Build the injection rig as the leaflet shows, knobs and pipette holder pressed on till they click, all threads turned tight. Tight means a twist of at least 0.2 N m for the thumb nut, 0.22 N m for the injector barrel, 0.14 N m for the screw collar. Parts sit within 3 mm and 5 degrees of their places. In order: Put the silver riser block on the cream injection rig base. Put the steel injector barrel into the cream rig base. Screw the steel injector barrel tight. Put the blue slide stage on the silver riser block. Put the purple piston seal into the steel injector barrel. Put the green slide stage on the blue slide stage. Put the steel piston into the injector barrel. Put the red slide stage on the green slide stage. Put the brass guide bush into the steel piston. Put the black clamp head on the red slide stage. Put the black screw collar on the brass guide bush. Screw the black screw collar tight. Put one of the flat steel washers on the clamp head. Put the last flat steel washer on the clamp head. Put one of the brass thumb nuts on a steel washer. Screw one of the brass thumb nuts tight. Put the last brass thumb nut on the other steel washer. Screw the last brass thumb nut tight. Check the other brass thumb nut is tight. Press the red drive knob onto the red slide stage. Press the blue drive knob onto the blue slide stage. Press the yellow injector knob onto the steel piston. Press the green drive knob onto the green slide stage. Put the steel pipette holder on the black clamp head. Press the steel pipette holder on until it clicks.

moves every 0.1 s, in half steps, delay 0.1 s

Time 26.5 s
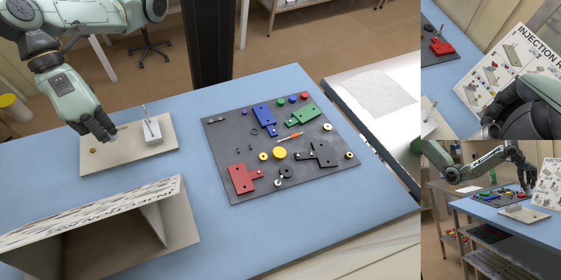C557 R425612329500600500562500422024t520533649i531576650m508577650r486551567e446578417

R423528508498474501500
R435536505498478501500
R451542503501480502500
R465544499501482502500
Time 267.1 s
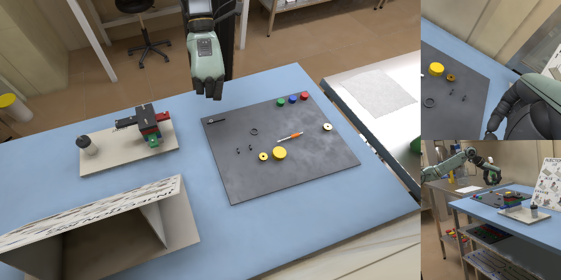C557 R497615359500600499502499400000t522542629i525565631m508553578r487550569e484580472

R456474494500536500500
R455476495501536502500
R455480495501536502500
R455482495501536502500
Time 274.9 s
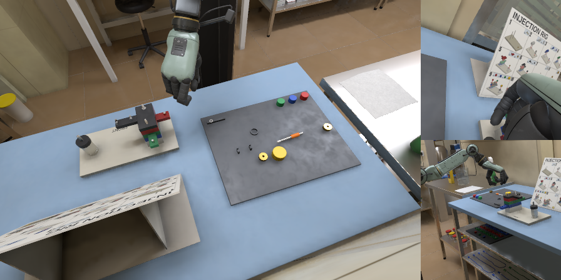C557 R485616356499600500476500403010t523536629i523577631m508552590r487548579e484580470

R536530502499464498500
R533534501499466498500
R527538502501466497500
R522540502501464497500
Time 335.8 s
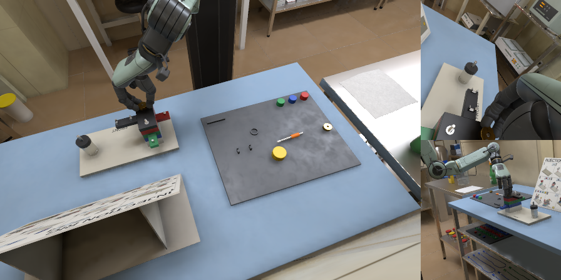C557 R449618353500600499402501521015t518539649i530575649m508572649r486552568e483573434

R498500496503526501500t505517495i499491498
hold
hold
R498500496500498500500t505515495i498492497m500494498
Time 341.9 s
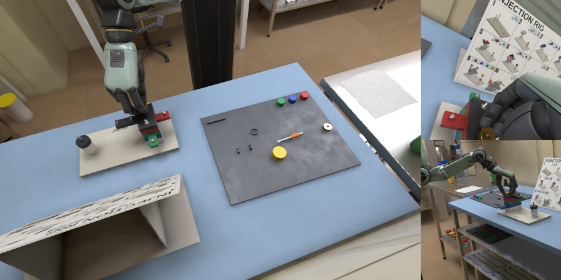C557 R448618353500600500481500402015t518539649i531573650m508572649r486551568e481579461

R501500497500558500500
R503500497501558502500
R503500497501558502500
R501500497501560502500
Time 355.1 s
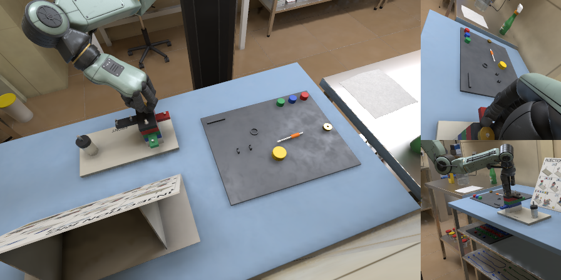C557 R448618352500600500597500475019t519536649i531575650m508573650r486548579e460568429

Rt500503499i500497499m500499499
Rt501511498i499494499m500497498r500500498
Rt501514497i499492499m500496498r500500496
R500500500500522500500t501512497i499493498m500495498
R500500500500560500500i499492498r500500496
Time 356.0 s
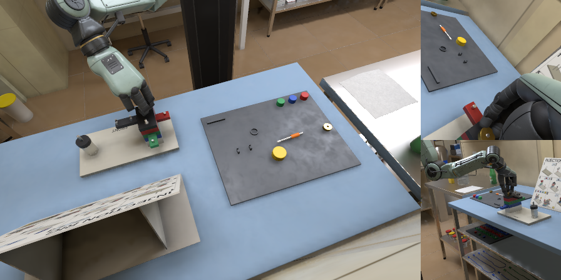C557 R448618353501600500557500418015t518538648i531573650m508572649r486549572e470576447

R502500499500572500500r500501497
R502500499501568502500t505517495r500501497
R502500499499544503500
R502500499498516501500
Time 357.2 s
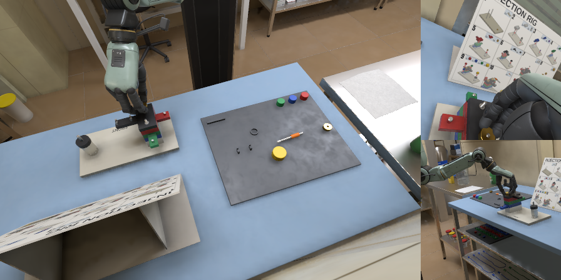C557 R448618353501600500472500404013t517539648i532571650m507571649r486552567e481579462

R502502499501558502500
R501502497501558502500
R501500497500560500500
R501502497500562500500
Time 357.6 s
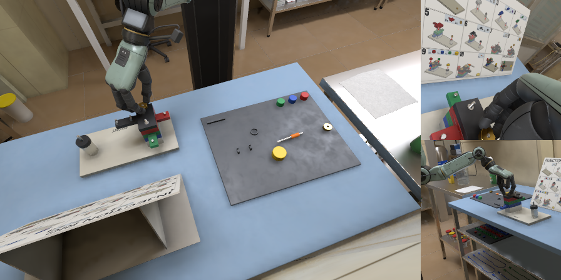C557 R448618353501600499433500426013t516539648i532571650m507571649r486552567e482579461

R501502497503566501500t511530488
R501502497503570501500
R501500497503564501500
R502500499502536499500t514530488i495485494m500487494
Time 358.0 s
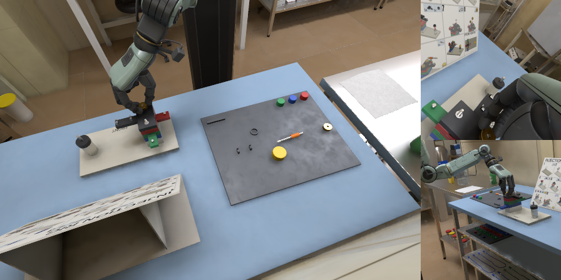C557 R448618353500600500406500466012t515540648i532570649m507572650r486552567e483578451

hold
R500500500
hold
Rt510520494i498489496m500491496
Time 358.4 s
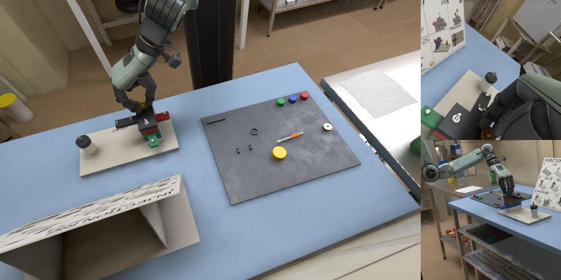C557 R448618353500600500405500470013t515539648i531572650m508572650r486552567e483578450

R500500500500500500500t502505499i499497499m500498499
R500502500500498500500t500499500i500501500m500501500
hold
R500502500500498500500t501500500i500501500m500501500
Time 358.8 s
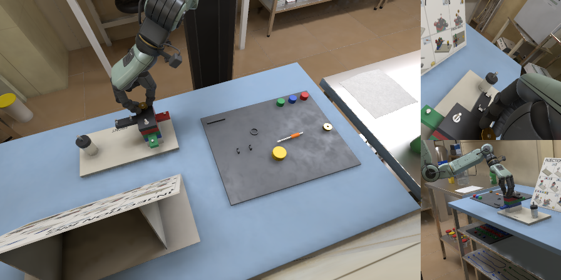C557 R448618353500600500405500469017t514537648i532573650m508574650r486552567e483578451

R500500500500494500500t501500500
R500500500500484500500t501497500i500503500m500504500
R500500500500462500500t503494500i499507500m500507500r500498504
R501500502500440500500t505494500r500497508
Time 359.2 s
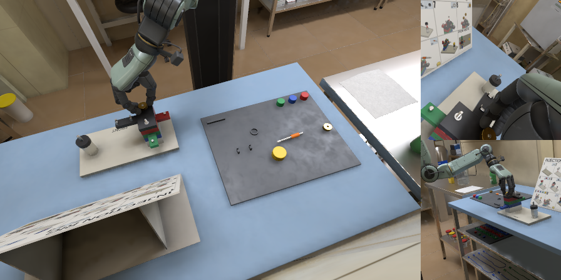C557 R448619352500600500411500454024t515534648i531576650m508578650r486552568e483579454

R499500503500434500500t504497500i499504500m500502500r500497508
R498498501498438501500t502500501r500499507
R498500501497440499500r500499505
R500500500499442498500t501501500i500499500
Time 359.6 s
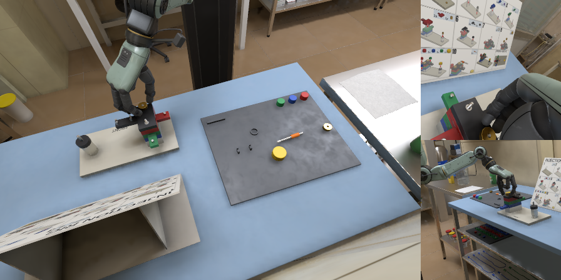C557 R448618353500600500443500418030t519532649i530580650m508580650r487549578e482579462

R500500500500442500500
R498500501498442501500
R498500501497442499500
R497500499499442498500
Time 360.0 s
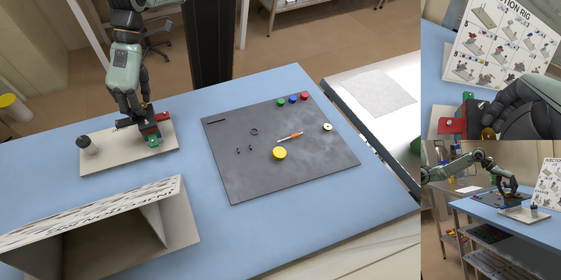C557 R448619353500600500485500401028t519532648i530579650m508580650r487548579e480579461

R497498499499452498500
R503498501500474500500
R506500504
hold
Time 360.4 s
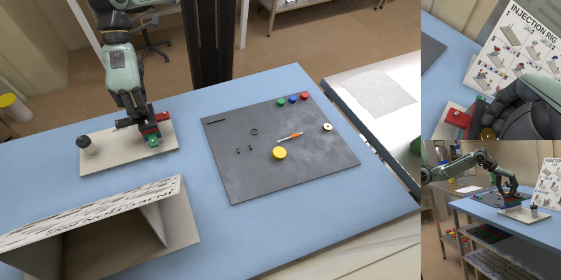C557 R448618353500600500509500400028t519532648i530579650m508580650r487548579e478579458

hold
hold
hold
Rt500502500i500497500m501497500
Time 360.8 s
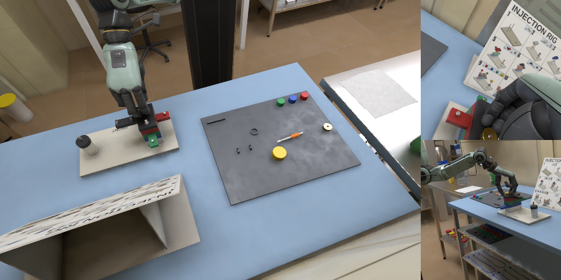C557 R449618353500600500508500400028t519532648i530579650m508580650r487548579e479579458

Rt500504500i500495500m501495500
Ri500495500m500495500
Rt500504500i500495500m500495500
Rt500503500i500495500m499500500
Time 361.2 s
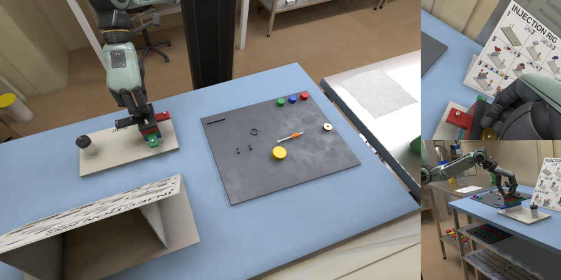C557 R449618353500600500508500400020t520536648i530574650m508576650r487548579e478579458

Rt500503500i500495500
Rt500503499i500498499m500496498
Rt501517495i499491497m500489496r500501498
Rt503528490i498486494m500485494r500500496
Rt503526490m499486494
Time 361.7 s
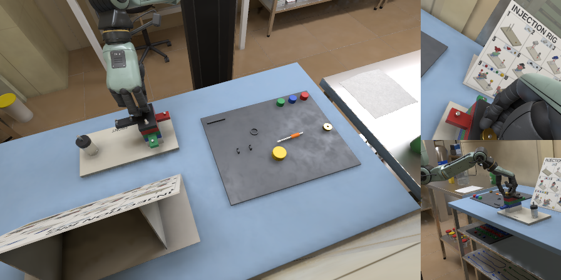C557 R449618353500600500508500400015t520539648i531571650m508574650r486549577e478579458

R500500500500510500500t502526490i497487495m499486494r500500497
R500500500500532500500r500500497
R500500500500552500500m499485494r500500497
R499500498500558500500t504528489m499484493r500501497
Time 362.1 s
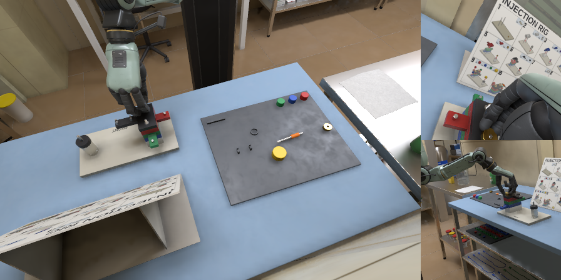C557 R449619353500600500486500401014t517539648i531569649m508576650r487548573e481579461

R499500498500558500500t507530488i498487495m499482492r500501497
R499500498500560500500t510534486i498487495m499479491r500501497
R499500498500560500500t512535485i497486494m499478490r500501497
R498498496500560500500t514536484m498477489
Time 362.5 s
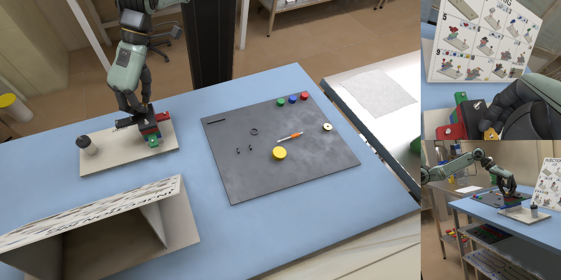C557 R449619353500600500444500417011t511540647i531566648m509576650r486550569e482580462

R498498496502560499500t516536485r500501498
R497500499503564501500t518536484r500502499
R497500499501570502500
R497498499500568500500t520536484
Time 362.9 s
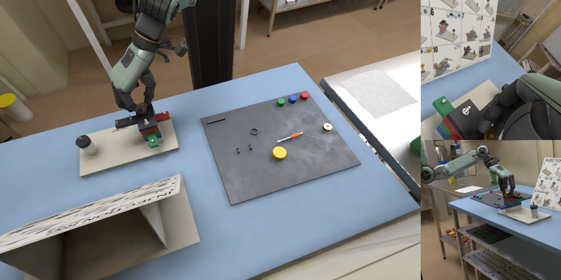C557 R449619352500600499411499454010t510541646i531565648m507576650r486552568e483579454

R497498499502544499500
Rt522536484m499476489
hold
Rt523536484
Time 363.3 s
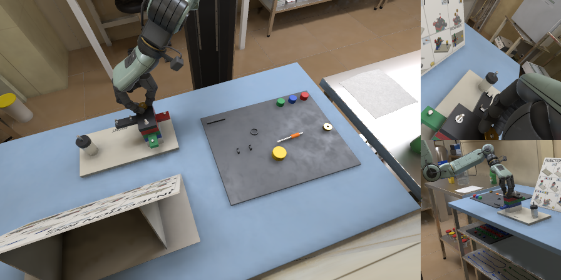C557 R449619352500600500404500471010t510541647i531565648m505575650r486552568e483578449

Rt517528490i497491496m502482492
Rt507510498i499497499m501494498
Rt500499500i500501500m500501500
hold
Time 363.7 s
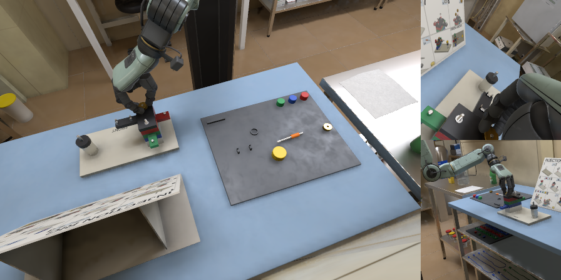C557 R449619352500600500404500471012t509540647i531566648m505577651r486552568e483578449

Ri500501500m500501500
Rt501500500i500501500
Rt501498500i500503500m500503500
R499500503t505493500i500510500m501507499r500498503
Rt509492501i501514501m502506499r500499506
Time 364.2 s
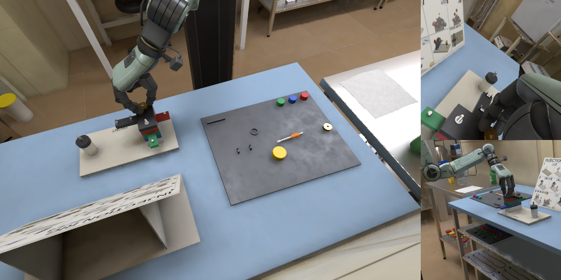C557 R449618352500600500404500472018t509537647i532569648m505579651r486552568e483578449

Rt508495501i500514501m502502499r500499506
Rt505499501i499506501m502498500r500499507
R500500500500498500500i499500501m501497500r500498505
R500500500500496500500t501501501i499497501r500498505
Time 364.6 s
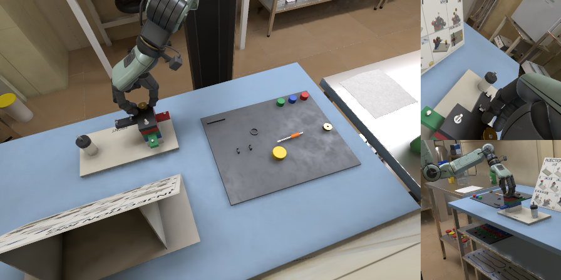C557 R449618352500600500404500471032t518531648i531583649m508582650r487550576e483578449

hold
R500500500500496500500t501500500i500499500
R500500500500494500500t501500500
R500500500500488500500
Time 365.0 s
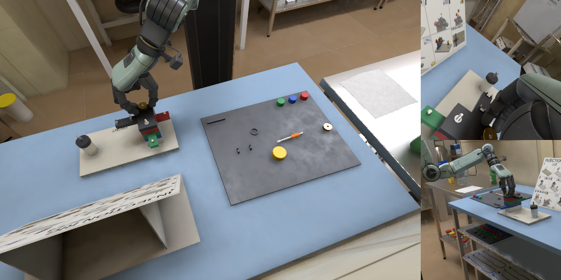C557 R449618352500600500405500468030t519532649i531580650m508581650r487548580e483578450

R503500501500466500500
R501500502499444498500
R500500504499440498500
R499498503498462501500
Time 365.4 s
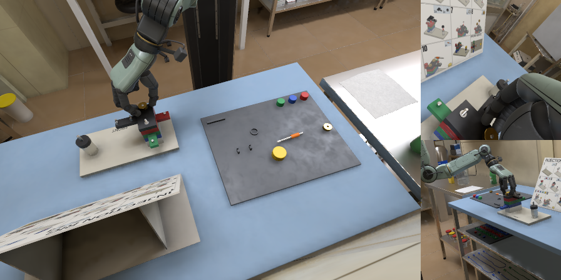C557 R449619352500600501419501441030t519532649i531580650m508581650r487548580e482579458

hold
hold
R502502499
hold
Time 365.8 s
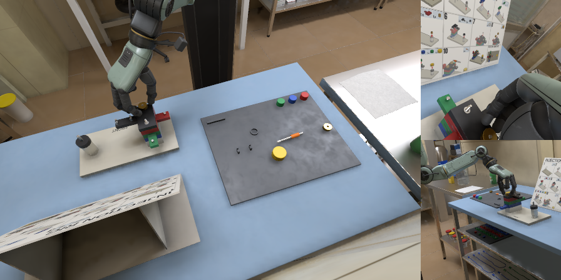C557 R449618352500600500426500433030t519532649i531580650m508581650r487548580e482579459

hold
R499498503
hold
hold
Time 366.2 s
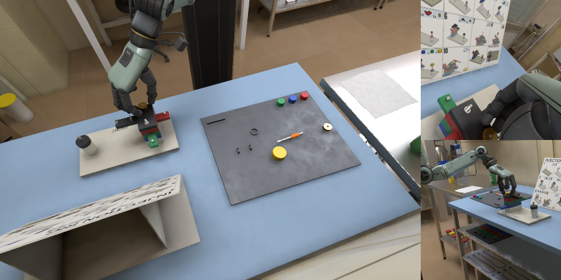C557 R449618353500600500426500433030t519532649i531580650m508581650r487548580e482579459

hold
R501478502500498500500t500498500i500502500m500502500
R507456501500496500500
R539452499500486500500m500501500
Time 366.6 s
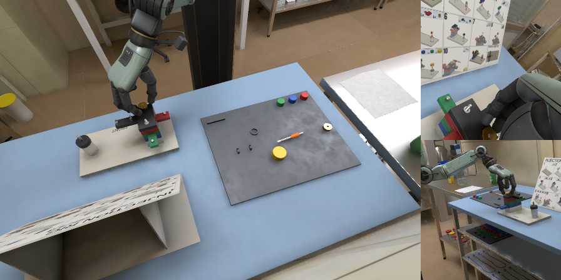C557 R449615353500600500427500432032t519531649i531581650m508582650r487548580e482579459

R572462496500476500500
R592476496502470499500
R601488499502468499500
R603496498499468498500
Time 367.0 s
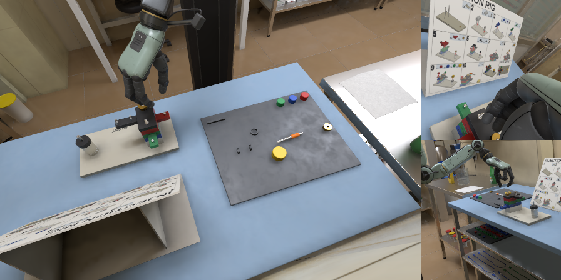C557 R466608352499600500441500419033t519530649i531582650m508582650r487548580e484579460

R605500497499468498500
R605504497501468497500
R605506497501468497500
R605506497501468497500
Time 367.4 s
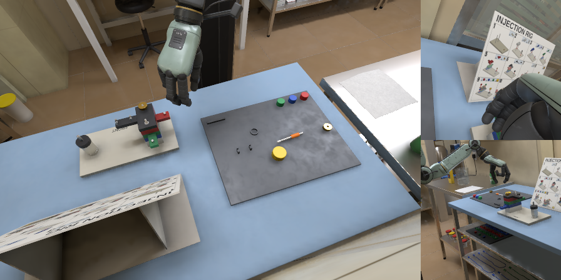C557 R489608352499600500462500407033t519530649i531582650m508582650r487548580e486579461

R605508497499468498500
R605510497499466498500
R603512498501466497500
R603512498501468497500
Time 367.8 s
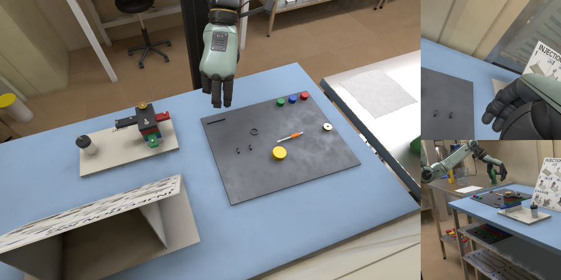C557 R512609351499600500487500401033t519530649i531582650m508582650r487548580e488579459

R605512497499468498500
R605516497499468498500
R605516497501468497500
R603518498501468497500
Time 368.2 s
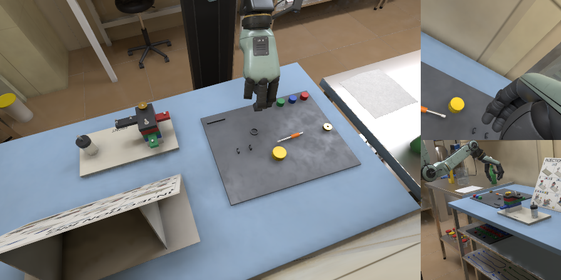C557 R536612351499600500511500401033t519530649i531582650m508582650r487548580e493578454

R602518496499468498500
R604520496499468498500
R602522496499468498500
R603526498500468496500
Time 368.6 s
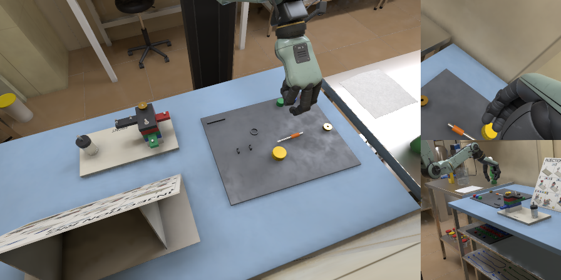C557 R559617350499600500535501406033t519530649i531582650m508582650r487548580e500576447

R601528497500468496500
R592530496499470498500
R584534498499472498500
R565538499499476498500
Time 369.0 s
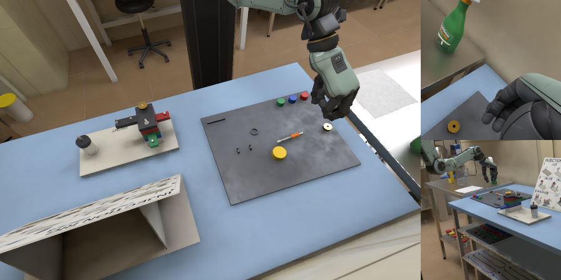C557 R580623350499600500556501417033t519530649i531582650m508582650r487548580e509572439

R543538499499482498500
R520524500498490496500
hold
hold
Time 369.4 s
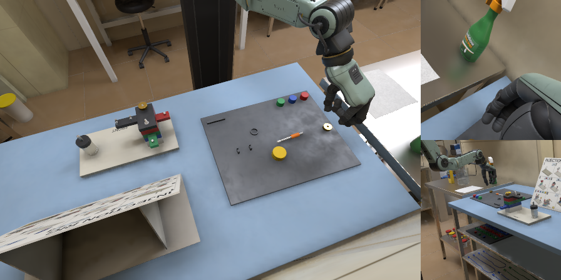C557 R589629350500600500566500424033t519530649i531582650m508582650r487548580e511570437

hold
hold
hold
R501500497
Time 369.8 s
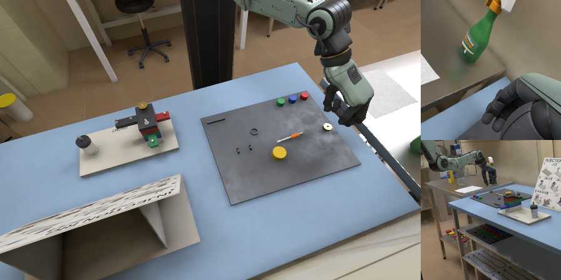C557 R588629350500600500565500424033t519530649i531582650m508582650r487548580e511570437

R500500496
hold
hold
hold
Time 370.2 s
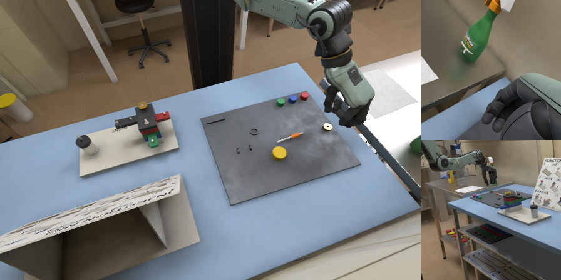C557 R588629349500600500565499424033t519530649i531582650m508582650r487548580e511570436

R500526500
R498550501501500502500
R498554501
R500548500
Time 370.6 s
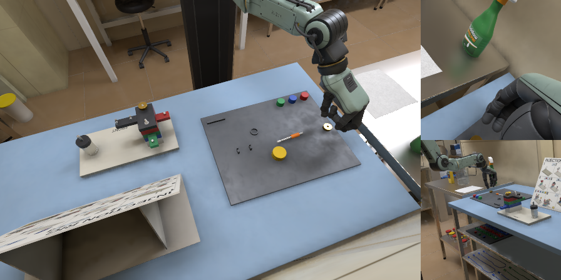C557 R588638349499600500565501424033t519530649i531582650m508582650r487548580e512570435

R500540500
R500528500
R498514501
hold
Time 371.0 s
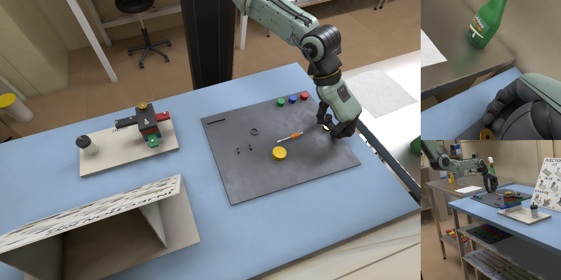C557 R588645349499600500565500424033t519530649i531582650m508582650r487548580e513569435

hold
R500500500
Rt500502500i500497500m500499500
Rt500505500i500494500m500495500
Rt500505500
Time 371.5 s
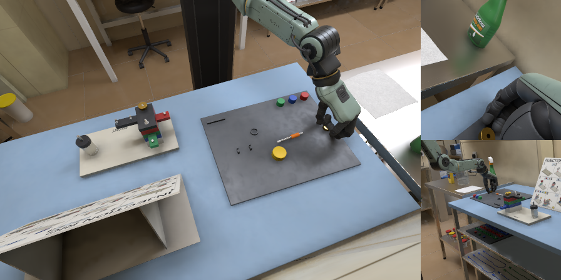C557 R588645349500600500565500424030t519532649i531580650m508581650r487548580e513569435

Rt500505500i500494500m500495500
Rt500504500i500494500m500495500
Rt500504500i500494500m500495500
Rt500499500i500498499m500495500
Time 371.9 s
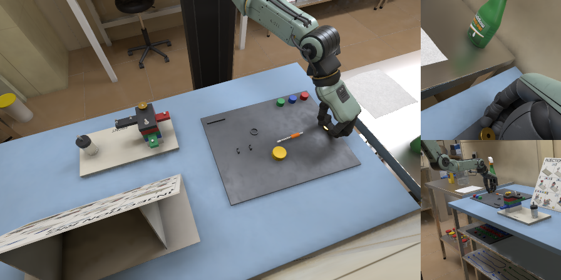C557 R588644349500600500565500424019t519536649i531574651m508574650r487548580e513569435

Rm500495500
Rt501505499i499496499m500499499
Rt501511498i499495499m500499499r500501497
Rt501509498m500500499r500500496
